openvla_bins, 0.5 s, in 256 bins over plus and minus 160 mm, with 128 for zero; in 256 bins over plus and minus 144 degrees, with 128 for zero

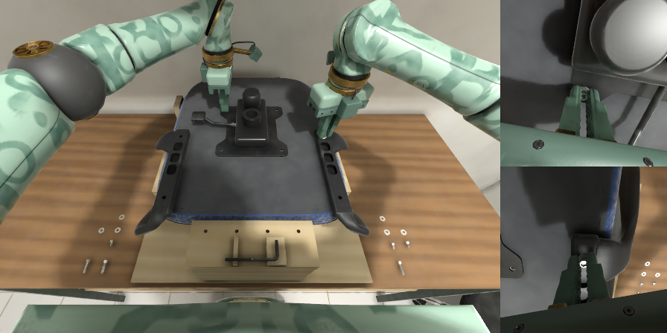R 178 -84 492, 0 58 81, 96 -23 16, 9. L -70 -170 575, 1 59 81, -3 81 -59, 8. Base. Head 0 54. Camera 1387, 0 -58 -81

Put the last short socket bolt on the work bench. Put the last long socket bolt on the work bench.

128 128 127 128 97 86 0 128 127 126 128 97 86 0 128 128 128 128 128
